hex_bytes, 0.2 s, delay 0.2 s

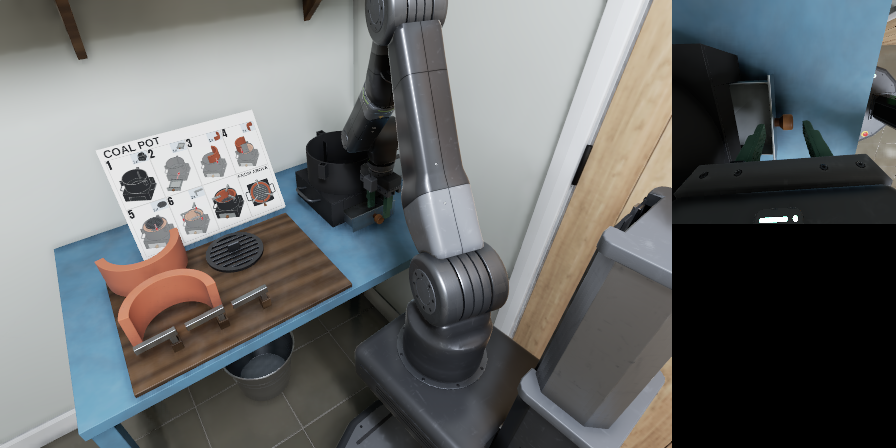R 98 647 878, -1 100 0, 60 0 -80, 52. Base. Camera 1473, -2 62 78, 100 3 0

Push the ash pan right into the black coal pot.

7CC89D80282085D4A5C56800800800
